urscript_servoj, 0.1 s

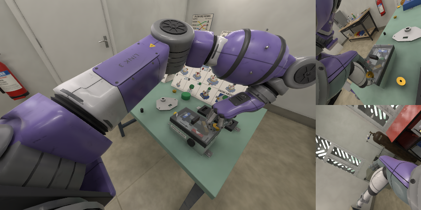R joints 51 118 30 134 -120 74 -5, 454 -298 496, 96 27 5, 28 -95 -11, 96, tips 15 -12 123, 21 106 124, 4 106 125, -13 107 122. L joints 140 18 -111 77 122 -115 -161, 489 123 91, -1 -1 -100, 80 -60 0, 18, tips 16 -30 124, 23 -63 125, 6 -62 125, -10 -43 56. Torso joints 332. Base. Head 49 37. Camera 169 66 375, 52 60 -61, 76 -65 0
servoj([0.8920, 2.0570, 0.5286, 2.3360, -2.1013, 1.2970, -0.0938]) # right
rq_move(0) # right
set_thumb([0.015, -0.012, 0.123]) # right
set_index([0.021, 0.106, 0.124]) # right
set_middle([0.004, 0.106, 0.125]) # right
set_ring([-0.013, 0.107, 0.122]) # right
servoj([2.4512, 0.3208, -1.9323, 1.3519, 2.1265, -2.0051, -2.8103]) # left
rq_move(207) # left
set_thumb([0.016, -0.030, 0.124]) # left
set_index([0.023, -0.063, 0.125]) # left
set_middle([0.006, -0.062, 0.125]) # left
set_ring([-0.010, -0.043, 0.056]) # left
set_torso([0.332])
set_base([0.000, 0.000, 0.0000])
set_head([0.8634, 0.6537])

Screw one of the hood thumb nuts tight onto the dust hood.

servoj([0.8930, 2.0557, 0.5281, 2.3363, -2.1013, 1.2973, -0.0948]) # right
servoj([2.4542, 0.3248, -1.9324, 1.3606, 2.1249, -1.9956, -2.7965]) # left
rq_move(212) # left
set_thumb([0.017, -0.029, 0.124]) # left
set_index([0.023, -0.064, 0.125]) # left
set_middle([0.006, -0.062, 0.124]) # left
set_ring([-0.010, -0.042, 0.056]) # left
